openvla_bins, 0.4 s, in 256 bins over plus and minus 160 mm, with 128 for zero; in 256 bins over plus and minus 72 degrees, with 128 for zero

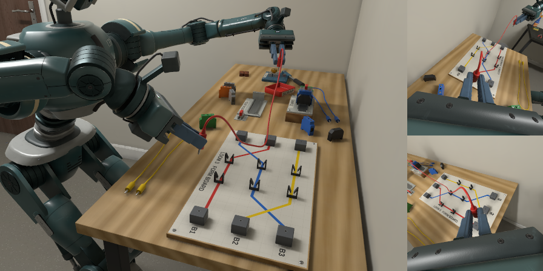R -13 6 593, 70 45 56, 37 44 -82, 12. L 239 -239 1063, -2 83 -56, -100 -2 1, 12. Base. Camera 498, 1 -89 -45

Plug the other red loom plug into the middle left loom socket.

128 128 128 128 128 128 0 128 128 128 128 128 128 1 94 127 140
